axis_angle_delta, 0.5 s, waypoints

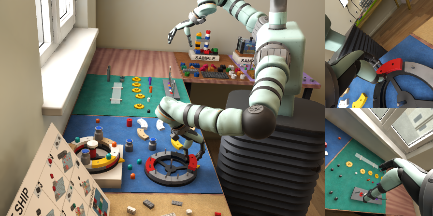R 447 -107 1056, 0 0 -100, 100 0 0, 81, tips 13 -10 103, 18 89 104, 3 90 105. L 265 397 800, 1 1 -100, 87 50 1, 20, tips 13 -24 104, 18 -56 105, 3 -56 105. Base. Camera 162 1348 1428, 21 -88 -43, -96 -26 8

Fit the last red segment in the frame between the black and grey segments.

right position: 0.0 0.0 0.0; rotation: 0.70 -0.72 -0.01 0.1
left position: 0.0 0.0 -1.0; gripper: 0.6; thumb: 0.1 -1.4 -0.5; index: -0.1 0.9 -0.3; middle: 0.0 0.6 -0.2
base: 0.0 0.0 0.0
